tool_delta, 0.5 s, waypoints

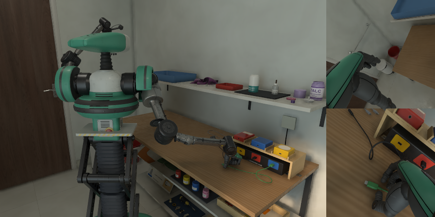R 365 636 1077, -12 99 11, 70 0 71, 11, tips 17 28 106, 18 66 108, 6 43 74, -10 40 66, -21 39 59. L -364 10 1589, 0 100 0, -2 0 -100, 96, tips 15 12 123, 21 -106 124, 4 -106 125, -13 -107 122, -28 -104 102. Base. Camera 636, 0 26 97, 100 1 0

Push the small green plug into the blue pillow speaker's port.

R500500506500500499494t500505501i500496501m500500500r500500500l500500500 L500500500 B500500500
